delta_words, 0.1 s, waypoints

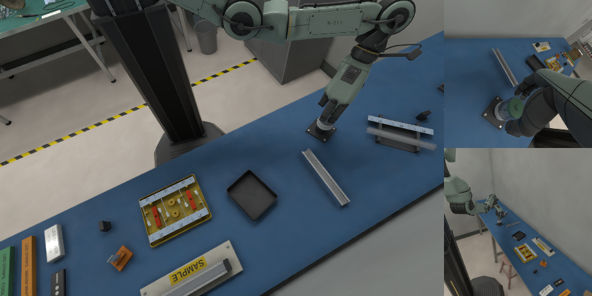R 318 552 427, 6 98 18, -62 18 -76, 63, tips 20 15 149, 31 97 150, 8 97 150, -14 48 80. Camera 689, -8 88 47, 100 9 0

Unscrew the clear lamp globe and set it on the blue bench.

R left 2 up 1 cw 13 close 11t500505500i500496500m500496500r500500500
